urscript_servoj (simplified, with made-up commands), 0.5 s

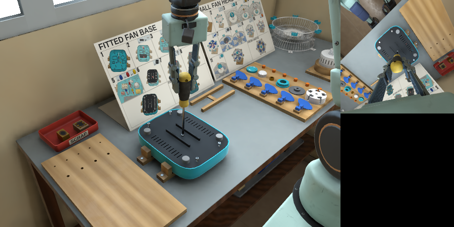R joints 30 21 22 106 -10 55 -156, 479 -91 1020, 0 -1 -100, 45 89 0, 31. Torso joints 372. Base. Camera -25 461 1469, 57 -57 -59, -71 -70 -1
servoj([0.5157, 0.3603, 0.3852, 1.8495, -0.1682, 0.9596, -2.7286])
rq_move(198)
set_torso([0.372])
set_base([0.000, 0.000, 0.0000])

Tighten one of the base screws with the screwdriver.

servoj([0.5008, 0.3673, 0.3683, 1.8551, -0.1663, 0.9445, -2.6677])
rq_move(214)
